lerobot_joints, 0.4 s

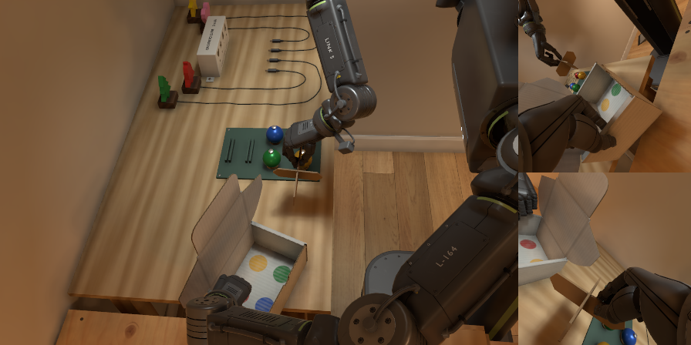R joints 105 13 -130 127 40 -75 131, 419 -23 166, 7 -1 -100, 100 1 7, 0, tips 14 33 105, 20 44 106, 6 44 104, -8 36 47, -18 35 42. L joints 68 51 -95 67 130 -62 -120, 527 281 75, 24 -9 -97, 37 93 1, 1, tips 12 -29 106, 13 -47 107, 5 -37 62, -8 -34 56, -18 -33 50. Torso joints 798. Base. Camera 344 646 983, 15 -61 -78, -99 -12 -10
{"right_j1.pos": 105.4, "right_j2.pos": 12.6, "right_j3.pos": -130.3, "right_j4.pos": 127.3, "right_j5.pos": 40.3, "right_j6.pos": -74.6, "right_j7.pos": 130.8, "right_grip.pos": 0, "right_thumb_x.pos": 13.7, "right_thumb_y.pos": 33.2, "right_thumb_z.pos": 104.7, "right_index_x.pos": 20.2, "right_index_y.pos": 44.2, "right_index_z.pos": 106.1, "right_middle_x.pos": 5.8, "right_middle_y.pos": 43.6, "right_middle_z.pos": 103.6, "right_ring_x.pos": -8.1, "right_ring_y.pos": 35.8, "right_ring_z.pos": 46.9, "right_little_x.pos": -18.2, "right_little_y.pos": 35.0, "right_little_z.pos": 42.4, "left_j1.pos": 68.4, "left_j2.pos": 51.1, "left_j3.pos": -94.7, "left_j4.pos": 66.7, "left_j5.pos": 129.5, "left_j6.pos": -61.7, "left_j7.pos": -120.0, "left_grip.pos": 1, "left_thumb_x.pos": 12.2, "left_thumb_y.pos": -28.8, "left_thumb_z.pos": 105.7, "left_index_x.pos": 13.4, "left_index_y.pos": -47.5, "left_index_z.pos": 106.5, "left_middle_x.pos": 5.1, "left_middle_y.pos": -36.6, "left_middle_z.pos": 62.4, "left_ring_x.pos": -8.4, "left_ring_y.pos": -33.7, "left_ring_z.pos": 55.8, "left_little_x.pos": -18.2, "left_little_y.pos": -32.8, "left_little_z.pos": 50.3, "t1.pos": 797.7, "forward.pos": 0.0, "left.pos": 0.0, "turn_left.pos": 0.0}

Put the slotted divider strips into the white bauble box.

{"right_j1.pos": 105.4, "right_j2.pos": 12.6, "right_j3.pos": -130.3, "right_j4.pos": 127.4, "right_j5.pos": 40.2, "right_j6.pos": -74.7, "right_j7.pos": 130.8, "right_grip.pos": 0, "right_thumb_x.pos": 17.8, "right_thumb_y.pos": 49.4, "right_thumb_z.pos": 98.6, "right_index_x.pos": 17.9, "right_index_y.pos": 35.5, "right_index_z.pos": 102.7, "right_middle_x.pos": 4.2, "right_middle_y.pos": 36.7, "right_middle_z.pos": 99.3, "right_ring_x.pos": -8.2, "right_ring_y.pos": 36.0, "right_ring_z.pos": 46.7, "right_little_x.pos": -17.9, "right_little_y.pos": 35.0, "right_little_z.pos": 42.4, "left_j1.pos": 68.3, "left_j2.pos": 54.6, "left_j3.pos": -96.1, "left_j4.pos": 78.4, "left_j5.pos": 126.1, "left_j6.pos": -52.2, "left_j7.pos": -109.5, "left_grip.pos": 0, "left_thumb_x.pos": 14.4, "left_thumb_y.pos": -46.6, "left_thumb_z.pos": 98.3, "left_index_x.pos": 15.8, "left_index_y.pos": -32.4, "left_index_z.pos": 100.0, "left_middle_x.pos": 5.2, "left_middle_y.pos": -36.7, "left_middle_z.pos": 57.8, "left_ring_x.pos": -8.4, "left_ring_y.pos": -33.8, "left_ring_z.pos": 52.8, "left_little_x.pos": -17.1, "left_little_y.pos": -33.9, "left_little_z.pos": 46.9, "t1.pos": 797.6, "forward.pos": 0.2, "left.pos": 0.1, "turn_left.pos": 0.0}
